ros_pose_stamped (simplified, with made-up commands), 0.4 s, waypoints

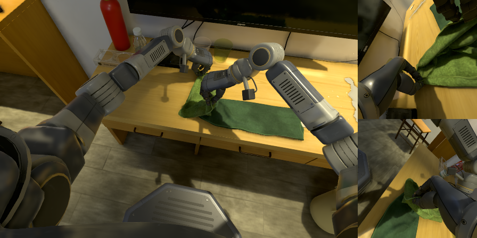R 489 -21 581, 0 -2 -100, 3 100 -2, 0, tips 14 39 125, 22 50 125, 4 50 125, -13 47 122, -28 49 109. L 675 28 525, 19 -1 -98, -31 95 -7, 0, tips 15 -31 124, 21 -46 124, 7 -46 125, -13 -47 122, -27 -49 109. Camera 99 13 1104, 49 10 -87, 20 -98 0
right_pose: {position: {x: 0.4890, y: -0.0206, z: 0.5811}, orientation: {x: 0.016, y: 1.000, z: -0.008, w: 0.001}}
right_gripper: {position: 0.0000}
right_thumb: {thumb_x: 0.0145, thumb_y: 0.0391, thumb_z: 0.1254}
right_index: {index_x: 0.0217, index_y: 0.0497, index_z: 0.1255}
right_middle: {middle_x: 0.0037, middle_y: 0.0499, middle_z: 0.1254}
right_ring: {ring_x: -0.0128, ring_y: 0.0474, ring_z: 0.1219}
right_little: {little_x: -0.0277, little_y: 0.0492, little_z: 0.1094}
left_pose: {position: {x: 0.6746, y: 0.0282, z: 0.5246}, orientation: {x: -0.160, y: 0.983, z: -0.020, w: 0.091}}
left_gripper: {position: 0.0000}
left_thumb: {thumb_x: 0.0154, thumb_y: -0.0314, thumb_z: 0.1240}
left_index: {index_x: 0.0206, index_y: -0.0457, index_z: 0.1240}
left_middle: {middle_x: 0.0073, middle_y: -0.0456, middle_z: 0.1247}
left_ring: {ring_x: -0.0128, ring_y: -0.0467, ring_z: 0.1220}
left_little: {little_x: -0.0271, little_y: -0.0488, little_z: 0.1095}

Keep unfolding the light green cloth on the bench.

right_pose: {position: {x: 0.4687, y: 0.0205, z: 0.5621}, orientation: {x: -0.004, y: 1.000, z: 0.000, w: 0.000}}
right_gripper: {position: 0.0003}
right_thumb: {thumb_x: 0.0193, thumb_y: 0.0756, thumb_z: 0.1068}
right_index: {index_x: 0.0185, index_y: 0.0291, index_z: 0.1156}
right_middle: {middle_x: 0.0048, middle_y: 0.0402, middle_z: 0.1200}
right_ring: {ring_x: -0.0128, ring_y: 0.0473, ring_z: 0.1219}
right_little: {little_x: -0.0277, little_y: 0.0491, little_z: 0.1094}
left_pose: {position: {x: 0.6747, y: 0.0285, z: 0.5246}, orientation: {x: -0.160, y: 0.983, z: -0.021, w: 0.091}}
left_thumb: {thumb_x: 0.0183, thumb_y: -0.0624, thumb_z: 0.1109}
left_index: {index_x: 0.0187, index_y: -0.0305, index_z: 0.1162}
left_middle: {middle_x: 0.0054, middle_y: -0.0381, middle_z: 0.1205}
left_ring: {ring_x: -0.0128, ring_y: -0.0466, ring_z: 0.1220}
left_little: {little_x: -0.0270, little_y: -0.0488, little_z: 0.1095}
